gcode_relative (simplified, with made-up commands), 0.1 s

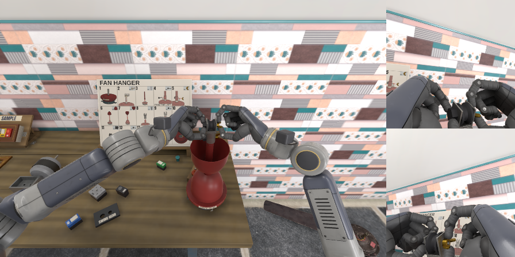R 538 -68 1086, 26 87 -42, 83 2 55, 0, tips 18 35 106, 27 58 107, 6 43 69, -10 40 61, -21 40 55. L 535 -36 1084, 23 -84 -50, -91 -1 -41, 5, tips 19 -32 106, 18 -60 108, 6 -45 62, -10 -43 56, -22 -42 51. Base. Head 0 36. Camera 121 0 1381, 81 0 -59, 0 -100 0

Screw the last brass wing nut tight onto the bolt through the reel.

T1 G91 G1 X0.5 Y0.2 Z-0.6 A-0.1 B0.4 C-0.3 S0.0
T1 M100 (thumb) 0.6 1.2 -0.7
T1 M100 (middle) 0.0 0.0 -1.1
T1 M100 (ring) 0.0 0.0 -1.0
T2 G91 G1 X0.6 Y0.3 Z0.0 A0.1 B-1.1 C0.0 S0.0
